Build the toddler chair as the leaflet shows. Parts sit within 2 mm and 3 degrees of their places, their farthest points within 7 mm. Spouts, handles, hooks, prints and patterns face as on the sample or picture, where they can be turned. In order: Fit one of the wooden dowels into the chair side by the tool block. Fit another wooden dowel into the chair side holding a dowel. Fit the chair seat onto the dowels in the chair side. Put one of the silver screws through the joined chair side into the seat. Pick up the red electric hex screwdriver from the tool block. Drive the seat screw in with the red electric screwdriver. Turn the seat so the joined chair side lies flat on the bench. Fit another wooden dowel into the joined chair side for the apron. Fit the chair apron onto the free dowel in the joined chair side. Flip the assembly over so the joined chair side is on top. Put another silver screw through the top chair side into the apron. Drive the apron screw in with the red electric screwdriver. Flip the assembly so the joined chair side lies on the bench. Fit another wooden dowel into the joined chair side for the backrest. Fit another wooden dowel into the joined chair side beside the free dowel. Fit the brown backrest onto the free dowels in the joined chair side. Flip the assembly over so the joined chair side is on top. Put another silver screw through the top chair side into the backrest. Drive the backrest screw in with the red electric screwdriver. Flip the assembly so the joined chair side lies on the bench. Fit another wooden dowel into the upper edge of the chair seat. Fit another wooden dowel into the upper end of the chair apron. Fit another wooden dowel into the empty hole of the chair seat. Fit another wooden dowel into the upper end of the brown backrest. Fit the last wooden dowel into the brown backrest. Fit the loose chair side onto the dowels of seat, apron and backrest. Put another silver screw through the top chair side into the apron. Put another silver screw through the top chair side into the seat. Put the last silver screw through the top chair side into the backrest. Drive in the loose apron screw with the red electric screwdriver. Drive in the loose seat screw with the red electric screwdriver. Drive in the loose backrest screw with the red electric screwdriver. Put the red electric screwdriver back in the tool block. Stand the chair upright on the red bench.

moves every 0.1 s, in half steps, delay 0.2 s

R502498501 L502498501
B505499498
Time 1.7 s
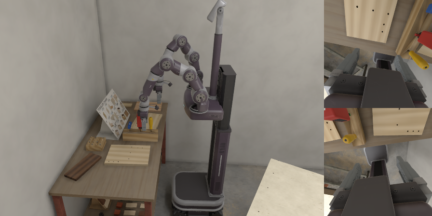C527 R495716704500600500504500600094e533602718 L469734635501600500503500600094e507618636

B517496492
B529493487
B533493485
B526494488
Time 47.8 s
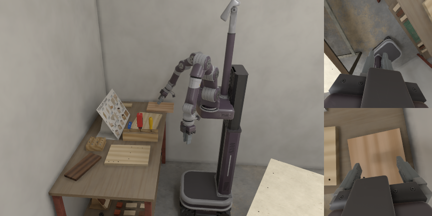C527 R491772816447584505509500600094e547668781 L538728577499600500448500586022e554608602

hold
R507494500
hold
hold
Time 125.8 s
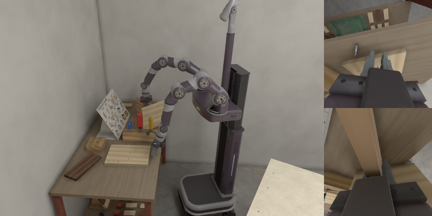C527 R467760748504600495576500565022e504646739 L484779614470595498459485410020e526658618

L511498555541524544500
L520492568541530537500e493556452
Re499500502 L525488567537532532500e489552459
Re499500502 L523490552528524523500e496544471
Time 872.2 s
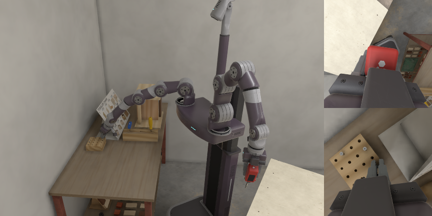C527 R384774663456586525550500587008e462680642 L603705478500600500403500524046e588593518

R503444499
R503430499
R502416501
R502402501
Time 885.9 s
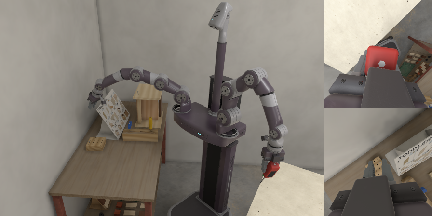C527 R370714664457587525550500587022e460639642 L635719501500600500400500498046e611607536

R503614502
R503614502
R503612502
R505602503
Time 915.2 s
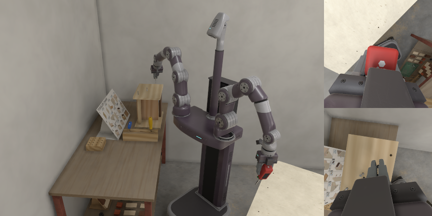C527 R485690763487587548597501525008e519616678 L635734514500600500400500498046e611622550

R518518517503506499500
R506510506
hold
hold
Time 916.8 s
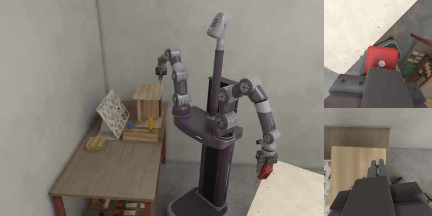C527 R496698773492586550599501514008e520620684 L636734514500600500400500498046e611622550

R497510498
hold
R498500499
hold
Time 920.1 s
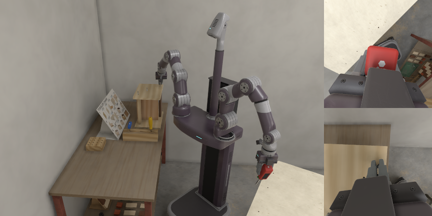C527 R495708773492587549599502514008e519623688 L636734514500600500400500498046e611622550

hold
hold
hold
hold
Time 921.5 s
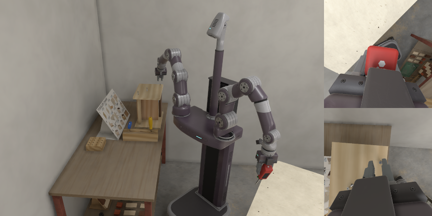C527 R494697770491588547598500519022e520619683 L635734515500600500400500498046e611622550

R465480397489458488500
R464490392487456487500
R465498390488454485500
R465502390488454485500
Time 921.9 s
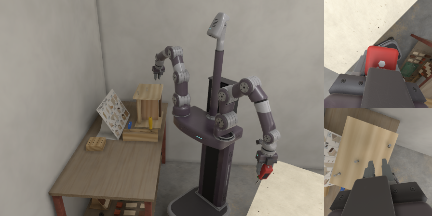C527 R488689751487591539590494544022e522613670 L635734514500600500400500498046e611622550

R465502390486454486500
R465502390486454486500
R465502390487454487500e508486469 Le498500503
R466502389487454487500
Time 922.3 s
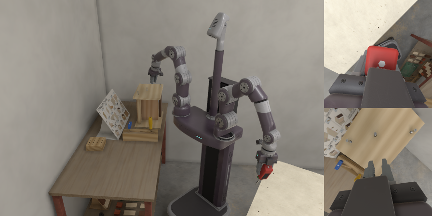C527 R481689728486595527568490572022e525610659 L635734514500600500400500498046e611622550

R467504391486454486500
R469512395487456487500
R470524401487460487500
R472542412489464488500
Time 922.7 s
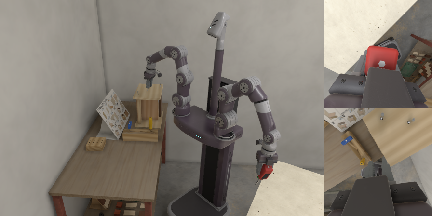C527 R473689704489598515539491592022e527608652 L636734514500600500400500498046e611623550

R476560424489466491500
R479578433491472492500
R483590443493476493500
R486598452493480496500
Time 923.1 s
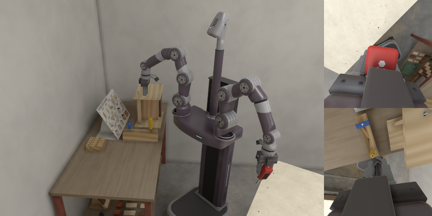C527 R468698685495600506511495599022e523608652 L635734514500600500400500498046e610623550

R489602462495484497500
R493604474497490498500
R496604485498494499500
R497596493
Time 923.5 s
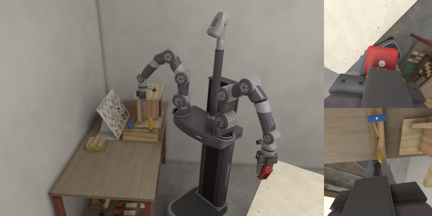C527 R465716675499600502497498600022e511613655 L635734514500600500400500498046e610623550

R499582497499498502500
R500558500
R502536501
R502516501
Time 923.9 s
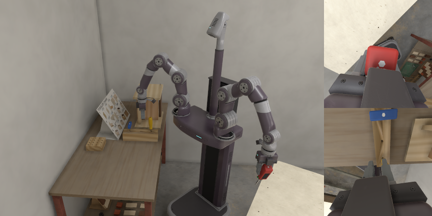C527 R464737672501600500493500600022e497622660 L635734514500600500400500498046e611623550

hold
hold
R500500500
hold
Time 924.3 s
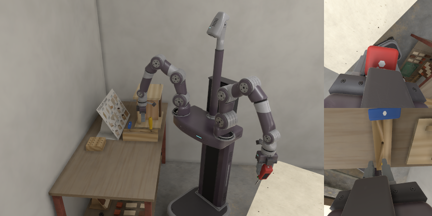C527 R464743672500600500493500600022e494624661 L635734514500600500400500498046e610623550

R500498500 L500494500
R500490500e500492500 L500488500e499490502
R500480500e497480501 L500478500e500480500
R500472500e497472501 L500468500e500470500
R500464500e500464500 L499460502e499462502
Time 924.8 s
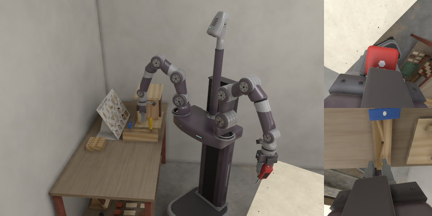C527 R464742672500600500493500600022e494624661 L635733514500600500400500498046e610622550

R500454500e503458499 L499452502e498456503
R500446500e507452497 L500444500e496452507
R500452500e503456499 L500450500e498454503
R499456502e500458500 L500454500e500456500
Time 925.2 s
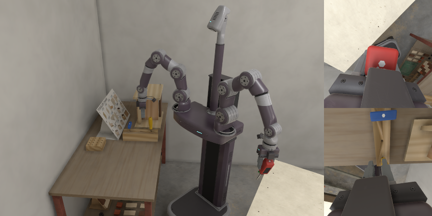C527 R464733672500600500493500600022e494616661 L635724514500600500400500498046e610614550

R499458502e499458502 L500456500e500458500
R500458500e499458502 L500456500e499458502
R500458500e500458500 L500454500e499458502
R500456500e500458500 L500454500e499456502
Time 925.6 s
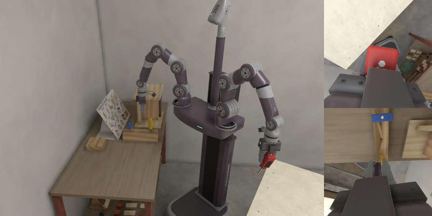C527 R464724672500600500493500600022e495606661 L635715514500600500400500498046e610604551

R500456500e500458500 L500454500e500456500
R500458500e497460501 L500458500e501458498
R499458502e497460501 L500458500e500458500
R499458502e499460502 L500454500e499458502
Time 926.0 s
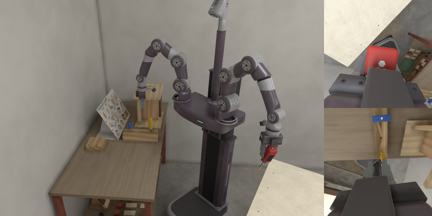C527 R464713672500600500493500600022e495596661 L635704514500600500400500498046e610594551

R500458500e500460500 L500454500e499456502
R500458500e500460500 L499456502e500458500
R500460500e497460501 L500458500e500458500
R500458500e497460501 L500456500e500458500
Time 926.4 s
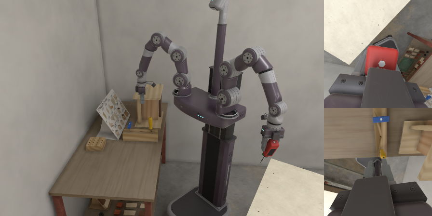C527 R464704672500600500493500600022e495587661 L635695514500600500400500498046e610585551

R500456500e500458500 L500454500e499456502
R499456502e500458500 L500454500e499456502
R499458502e499460502 L500456500e499458502
R500460500e497462501 L499458502e500460500
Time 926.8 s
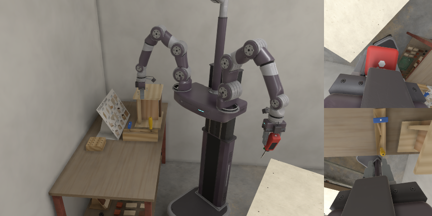C527 R464695672500600500493500600022e495577661 L635686514500600500400500498046e610576551

R500468500e494464501 L499464502e502462497
R500476500e491472503 L500474500e504468493
R500486500 L500484500e502482497
hold
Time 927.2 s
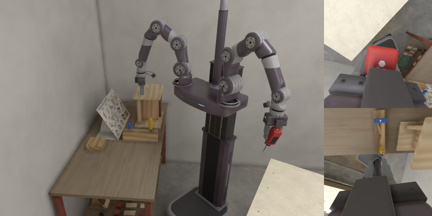C527 R464687672500600500493500600022e494569661 L635678514500600500400500498046e610567550

hold
hold
hold
B499499497
B495496487
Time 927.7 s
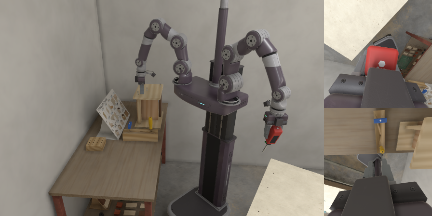C527 R464686672500600500493500600022e494567661 L635677514500600500400500498046e611565550

B489491470
B482486454
R502500511498500499500 B478483443
B476482437
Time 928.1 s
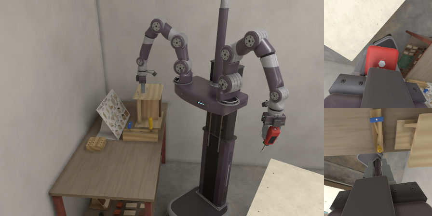C527 R467686678500600501497499600022e496567668 L631677513500600501400500503046e608565551

B475481435
B476482439
B481485449
B486490463
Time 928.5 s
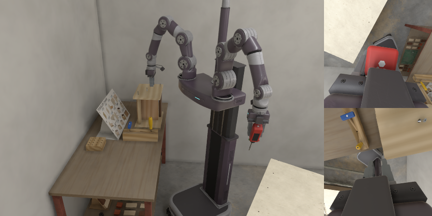C527 R483686712501600500516500599022e509567694 L614676519500600500402500521046e598565559

B492495480
B497497490
B497493484
B492487467
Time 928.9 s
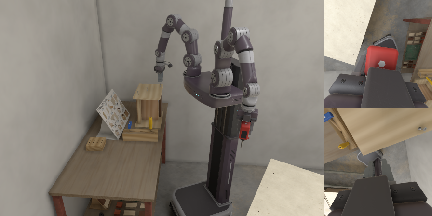C527 R497686730500600500527500596022e521567709 L604676523500600500405500533046e592565564

B487480452
B484476441
B483474436
B483474436
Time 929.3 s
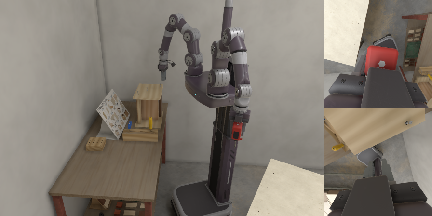C527 R506686741501600501536499593022e528567721 L593677525500600501409500541046e586565570

B485476441
B487481451
B491487465
B496493483
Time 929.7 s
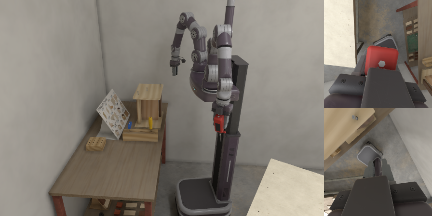C527 R531686769500600499553500585022e548567742 L575676541500600500418500558046e576565583

B499496490
B498491481
B497483464
B495476450
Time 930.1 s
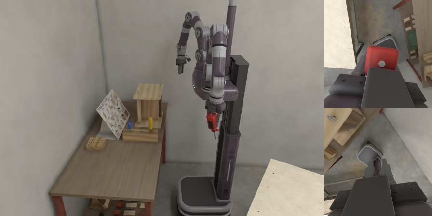C527 R541686776500600500559500580022e556567749 L569677546500600500423500564046e572565589

B493472440
B492469436
B493470437
B494473443
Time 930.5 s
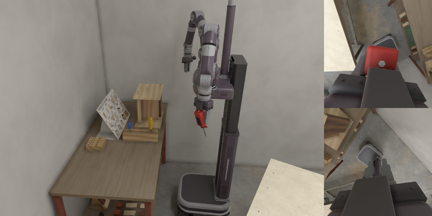C527 R555686788501600500568499573022e570567763 L556677556500600501431500572046e564565602

B495479454
B497486469
B499494486
hold
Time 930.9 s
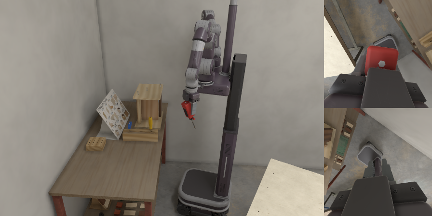C527 R583686807500600499581500559022e591567777 L541676578500600500445500584046e557565619

hold
hold
hold
hold
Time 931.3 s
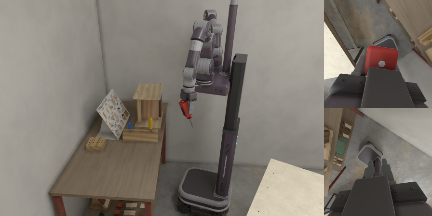C527 R588686809500600500583500556022e594567778 L537677582500600500449500586046e556565621

R503502509502506501500
R503504514506510502500
R502502508504508501500e499496512 Le502502501
hold
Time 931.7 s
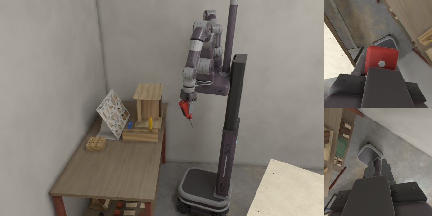C527 R588686809500600500584500555022e594567778 L538677582500600500448500586046e556565621

hold
hold
R500500500
hold
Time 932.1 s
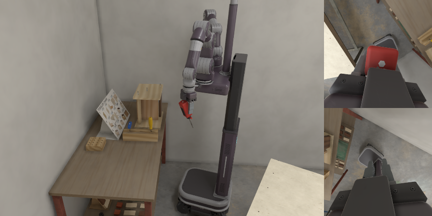C527 R588686810500600502586499552022e594566780 L537677582500600500448500586046e556565621

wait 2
R499500502500500500524
R490508515509504504500
R475518534522512507500
R471520536524510507500
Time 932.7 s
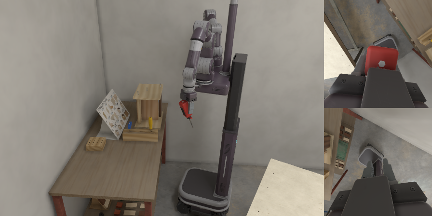C527 R588687811499600503586499551043e594567780 L537677582500600500448500586046e556565621

R465516527522502507500
R461512519519498508500
R461510519517496507500
R463510519516496508500
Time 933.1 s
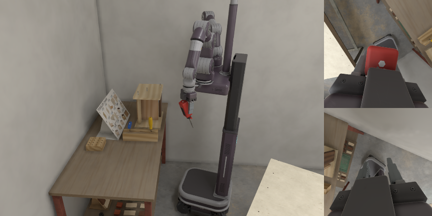C527 R581691817495598519588495547046e591570782 L537677582500600500448500586046e556565621

R445512518522496514500
R411514515526494527500
R387512504521494538500
R369508487513500549500e492558454 Le499498497
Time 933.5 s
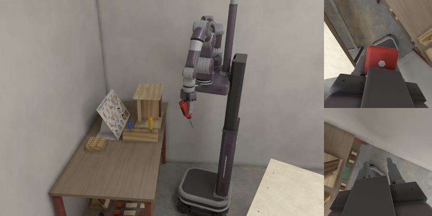C527 R573694821490594531588494548046e589577774 L537677582500600500448500586046e556565621

R356500474505504561500e487530477
R341492461498506571500e445492550
R331488448494506578500e435494558 Le499498497
R336488446491508578500
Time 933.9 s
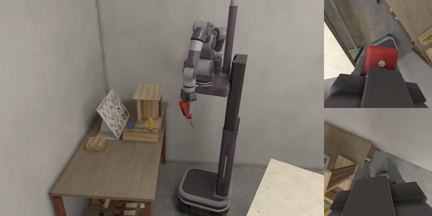C527 R552698817468589533587513548046e589589763 L537677582500600501448500586046e556565621

R363484438483504568500
R400480419473490552500
R421480402466480544500e455514532 Le500502500
R430474396465476542500
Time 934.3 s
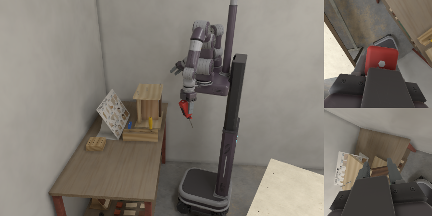C527 R525696805435571526574553542046e577590771 L537677582500600500448500586046e556565621

R440474391463474538500
R453478387461470537500
R469488384461468537500
R486502380462468539500
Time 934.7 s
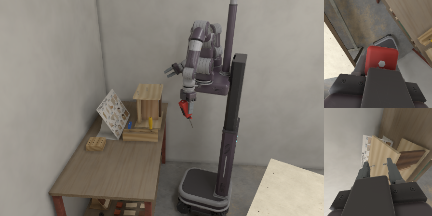C527 R507691780413549495545583532046e571595771 L537677582500600500448500586046e556565621

R500518385458466549500e478506476 Le492482483
R513540393455464561500e464508488
R524562410451468573500e466524494 Le492488483
R535582432447472583500e457538507 Le495492489
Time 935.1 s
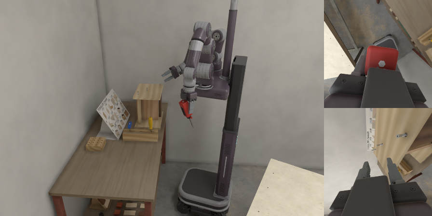C527 R503692755416545471540589523046e574602758 L538676582500600501448500586046e557566623

R544610433444472588500e442556519 Le493486486
R551650423442472587500e426586521 Le494490487
R551674419442472587500e419608525 Le495490489
R553688417e416620526 Le495490489
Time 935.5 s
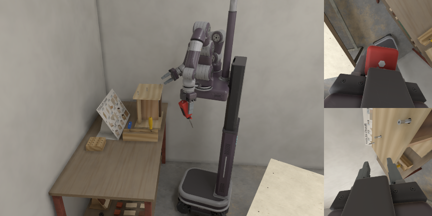C527 R503694750417545466540589523046e573604756 L537677582500600501448500586046e556566623

R552696414442472587500e413626526 Le495492489
Re413626526 Le495492489
Re413626526 Le495492489
Re413626526 Le495492489
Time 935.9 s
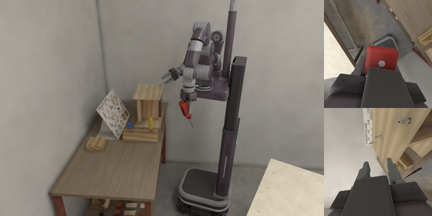C527 R503694750418545466539589523046e573604756 L537677582500600501448500586046e556566622

Re413626526 Le495492489
Re413626526 Le495492489
Re413626526 Le495492489
Re413626526 Le495492489
R502500501500500500500
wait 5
R508506498499498494500
R519520493497494486500
R530534487497492476500
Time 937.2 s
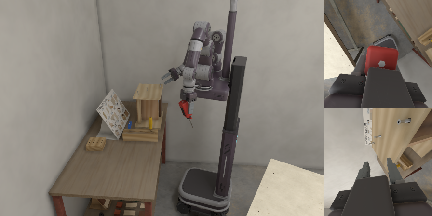C527 R503694750418545466539589523046e573604756 L537677582500600500448500586046e556566622

R544548484498488467500
R562558486500486457500
R577564493504484450500
R593566502509484446500
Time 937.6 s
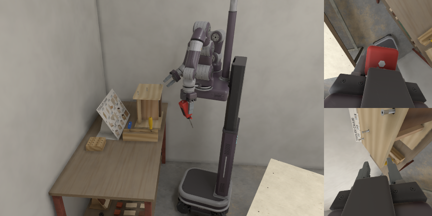C527 R509701747429558460552582524046e571604758 L537677582500600500448500586046e556566622

R604566516517484442500
R608560536524484442500
R605552558532484444500e474490521
R597540579541486453500e475492519
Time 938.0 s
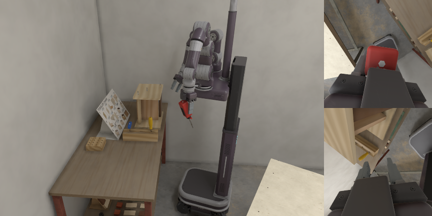C527 R529715747462583459576553536046e567601761 L537677582500600501448500586046e556566622

R575530593547484466500e470492523 Le501502503
R548520601550482478500e467494524
R516510602550482493500e466496523 Le503506509
R482500592545482508500e465496524
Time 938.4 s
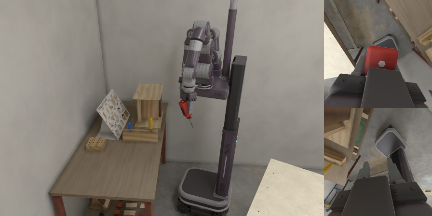C527 R549724763496598482582514555046e562599767 L537677581500600500448500586046e556565621

R456498569536480522500e467500524 Le502504504
R433490547526480534500e470502523
R421486517514480540500e476504522 Le503504507
R415480491502480544500e478504522
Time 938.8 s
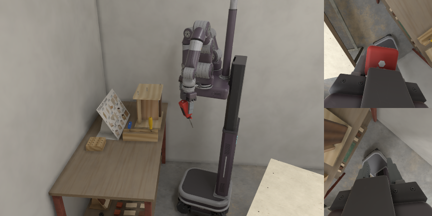C527 R546725782491599513574498568046e556599772 L537677582500600500448500586046e556565622

R420478469489482546500e483508518 Le502504504
R428472452480484544500e487506520
R441470441475486538500e490508515 Le504506505
R453468440472486534500e490508515
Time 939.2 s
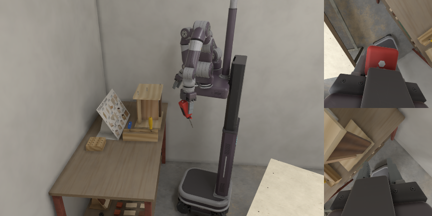C527 R528721781459591512561518577046e551600776 L537677582500600500448500586046e556565622

R468472443472488527500
R477472451476490522500
R486480464480492516500
R493486478487496508500
